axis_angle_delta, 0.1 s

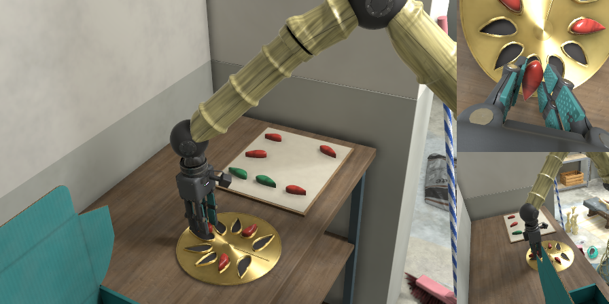R 799 -270 57, -5 3 -100, 48 88 0, 28. Camera 640 731 896, 7 -84 -54, -100 -5 -6

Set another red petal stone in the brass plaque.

position: -0.1 -0.1 -0.2; rotation: -0.13 -0.67 -0.73 0.1; gripper: 1.9
